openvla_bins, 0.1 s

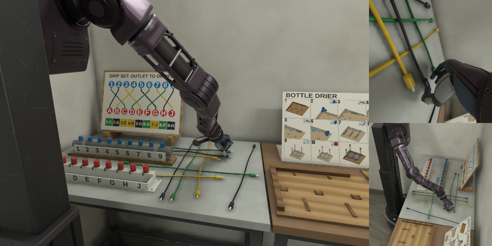R 182 137 1018, 51 85 14, 19 -27 95, 11, tips 15 23 90, 15 56 92, 5 36 62, -8 34 55, -18 33 50. Base. Camera 420, -1 -96 -27

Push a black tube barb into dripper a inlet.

128 129 128 128 128 128 34 128 128 128 128 128 128 128 128 128 128 128 128 128 128 128 128 128 128
